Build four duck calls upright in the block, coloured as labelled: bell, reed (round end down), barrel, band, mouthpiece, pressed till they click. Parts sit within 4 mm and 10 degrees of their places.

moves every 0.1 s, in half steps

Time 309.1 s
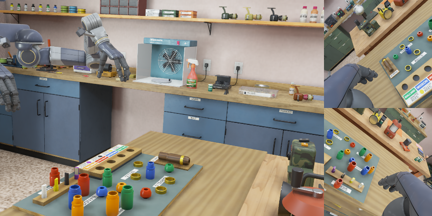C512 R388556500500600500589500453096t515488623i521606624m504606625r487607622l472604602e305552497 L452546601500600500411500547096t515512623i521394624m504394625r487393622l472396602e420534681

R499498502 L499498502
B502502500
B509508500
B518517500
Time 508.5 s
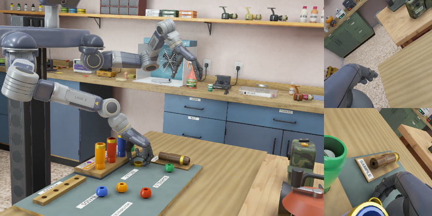C512 R486618560500600500599500513029t515524624i524569625m507568625r490540563l479539557e394543519 L529546640499600500405499531096t515512623i521394624m504394625r487393622l472396602e484537711

R500496500t501517496r500500497l501501497
R500480500r500500497
R497458501e503470499
R494426505r500501497l500500498e498452496
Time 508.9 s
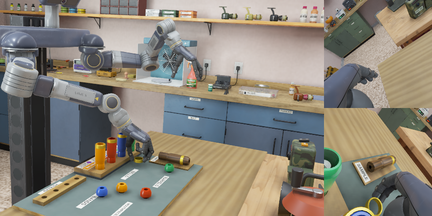C512 R486612560500600500599500513029t515524624i524569625m506568625r490540560l479540554e394540518 L529546640499600500405499531096t515512623i521394624m504394625r487393622l472396602e484536711

R493402510498500499500e492442497
R491394520e493440500
R487398533r500501498l500501498e499446504
R479422549e504452508
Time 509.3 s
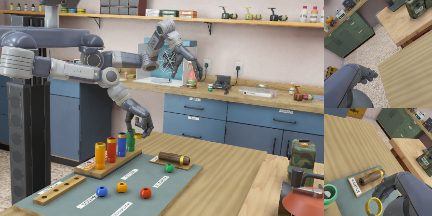C512 R484589565501600499599499513029t515524624i524569625m506568625r490541557l479540552e392527518 L529546640499600500405499531096t515512623i521394624m504394625r487393622l472396602e484536711

R473450564
R467478579r499502499l500501499
R466498586
R474514567501500498500
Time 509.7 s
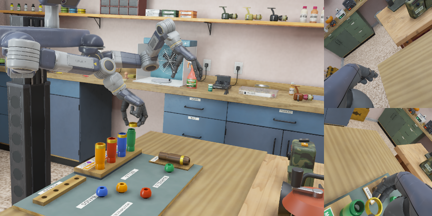C512 R477586582501600499599499513029t515524624i524569625m506568625r490543556l478542551e396521521 L529546640499600500405499531096t515512623i521394624m504394625r487393622l472396602e484536711

R484518538e520504509
R491512516
R495504504
hold
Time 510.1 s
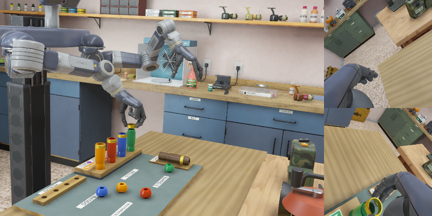C512 R476588585502600500599499513029t515524624i524569625m506568625r490543556l478542551e399522522 L529546640499600500405499531096t515512623i521394624m504394625r487393622l472396602e484536711

hold
R497502501
R497504501
R497508501
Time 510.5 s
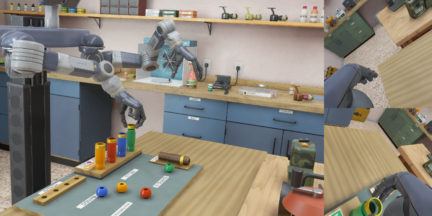C512 R476589585501600500599499513029t515524624i524569625m506568625r490543556l478542551e399522522 L529546640499600500405499531096t515512623i521394624m504394625r487393622l472396602e484536711

R498510499
R498510499
R497510501
R497504501
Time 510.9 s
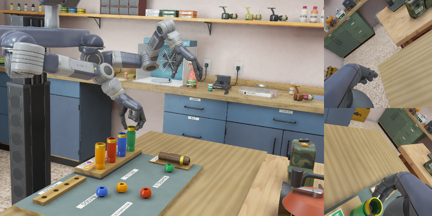C512 R476591585502600500599498513029t515524624i524569625m506568625r490543556l478542551e399524522 L529546640499600500405499531096t515512623i521394624m504394625r487393622l472396602e484536711

R497500501
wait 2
Rt500509498i499496499m500496499
Rt500501500i500499500m500499500
Rt500498500i500502500m500501500
Rt500497500i500503500m500503500
Rt500497500i500504500m500504500
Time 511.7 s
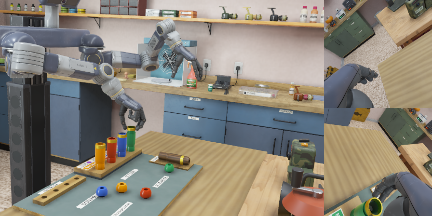C512 R476591585501600500599499513033t515522624i524571625m506569625r490543556l478542551e399524522 L529546640499600500405499531096t515512623i521394624m504394625r487393622l472396602e484536711

hold
Rt500499500i500501500m500503500r500499502l500499501
Rr500499504l500499503
R497488501l501498506
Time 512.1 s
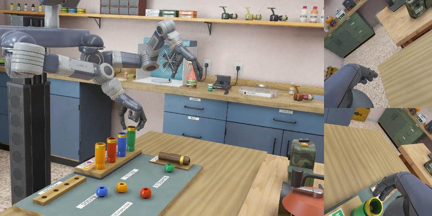C512 R476591585501600500599499513038t515520624i524573625m506573626r490542558l478541552e399524522 L529546640499600500405499531096t515512623i521394624m504394625r487393622l472396602e484536711

R497474501501500496500i500501500r500499506l500500504
R496472499m501500500l500500502
R497482501r500500503l500500502
Rr500500502
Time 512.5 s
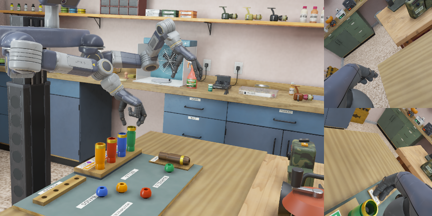C512 R475587585503600500599497513039t515520624i524574625m506574626r490541563l478540556e398522521 L529546640499600500405499531096t515512623i521394624m504394625r487393622l472396602e484536711

Rr500500502
Rt500504500i500497500m500495500r500499502l501499503
R497498501t500511500i500489500m500489500r500499502
Ri500489500m500492500
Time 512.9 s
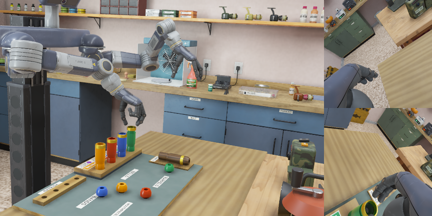C512 R476587585503600500599497513031t515524624i524570625m507569626r490540566l479539559e398522522 L529546640499600500405499531096t515512623i521394624m504394625r487393622l472396602e484536711

Rt500504499i499498500m500498499r500500499l501500500
Rt500501500i499498500m500497500r500501500
Rt500501500m500497500
Rt501508498i500494499m499494498r500500498l500500498
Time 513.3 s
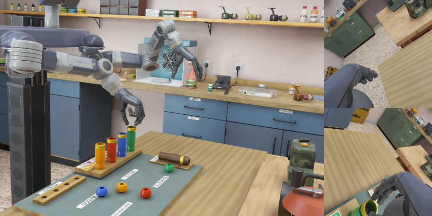C512 R476586585503600500599497513019t515530624i523564625m507563625r490541566l479539559e398522521 L529546640499600500405499531096t515512623i521394624m504394625r487393622l472396602e484536711

Rt500501500i500498500m500499500r500499500l500500501
Rt500503500i500499500m500498500l500500501
Rt500506498i500497499m500496499r500500498l500500499
Rt499500500i500499500m500499500r500501500l500501500
Rt499497501i500501501m500502501l500500501
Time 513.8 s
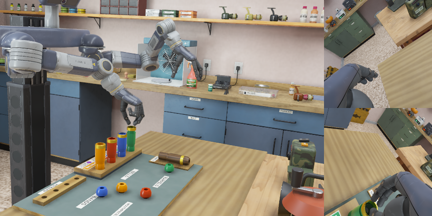C512 R476586585503600500599497513008t516536622i523560624m506559624r490540564l479539558e398522521 L529546640499600500405499531096t515512623i521394624m504394625r487393622l472396602e484536711

Ri500502501m500504501r500500502l500500501
R498500499t500497501
R498506499e502498501
R497510501
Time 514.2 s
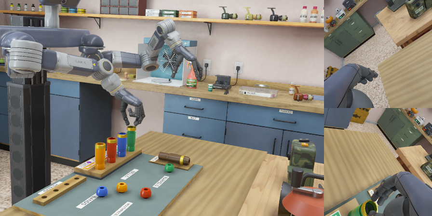C512 R476587585503600500599497513016t515531624i523562625m506562625r490540566l478539560e398522522 L529546640499600500405499531096t515512623i521394624m504394625r487393622l472396602e484536711

R497512501
R497514501
R496514499
R496518499
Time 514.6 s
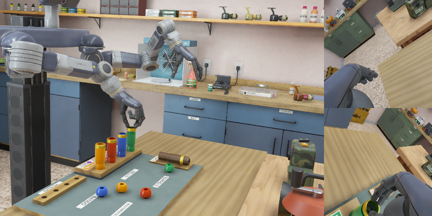C512 R476589585504600500599496513016t515531624i523562625m506562625r490540566l478539560e398523521 L529546640499600500405499531096t515512623i521394624m504394625r487393622l472396602e484536711

R494522498
R496522499
R496522499i501501500
R494524498
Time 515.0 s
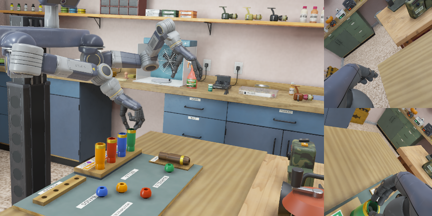C512 R476591585505600500599495513016t515531624i523561625m506562625r490540566l478539560e398525521 L529546640499600500405499531096t515512623i521394624m504394625r487393622l472396602e484536711

R494526498m500501501
hold
R495516497t501505499i500499500m500499500r500500499l501500499
R497506498t502511497i499496499m500496499r500500497l501500497
